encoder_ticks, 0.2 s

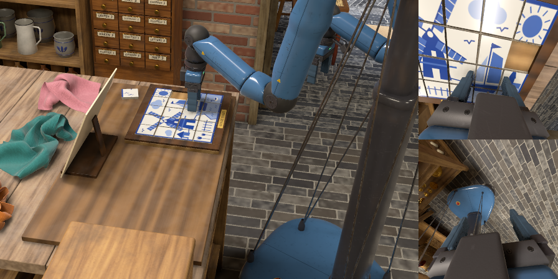R joints 6 -35 140 0 -106 -6, 220 -231 61, 0 0 -100, 0 -100 0, 94. L joints -5 4 106 0 -110 31, 455 186 49, 1 0 -100, 45 -89 0, 66. Torso joints 741. Base. Camera -465 1496 983, 45 -70 -56, -82 -57 5
2117,1654,3643,2048,847,1978,94,1996,2097,3256,2049,795,2403,66,741,0,0,2048

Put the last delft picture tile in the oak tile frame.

2117,1654,3643,2048,847,1978,94,1996,2101,3268,2049,780,2403,66,741,0,0,2048
